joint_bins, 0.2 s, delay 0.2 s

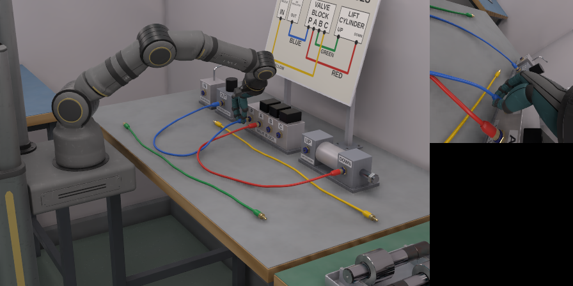R joints 35 48 31 70 14 72 -106, 539 -36 914, 3 0 -100, 3 100 0, 7, tips 12 31 104, 17 50 105, 7 51 105. Torso joints 516. Base. Camera -462 -1636 1617, 46 80 -38, 87 -50 -1

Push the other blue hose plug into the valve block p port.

125 133 127 120 127 131 129 0 128 128 128 128 128 128 128 128 128 128 128 128 128
